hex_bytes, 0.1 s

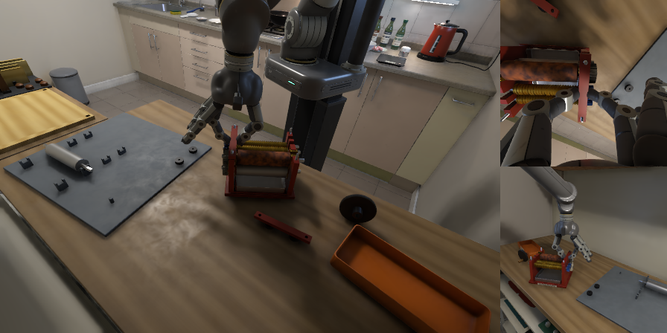R -20 337 509, -4 100 0, -100 -4 0, 10, tips 0 -18 175, 30 113 167, 0 15 177, -30 111 168. Base. Camera 480, 4 65 76, 100 -7 0

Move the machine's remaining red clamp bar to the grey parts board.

800800800800800800FFF8008008008008008008008008008007C981F800800800
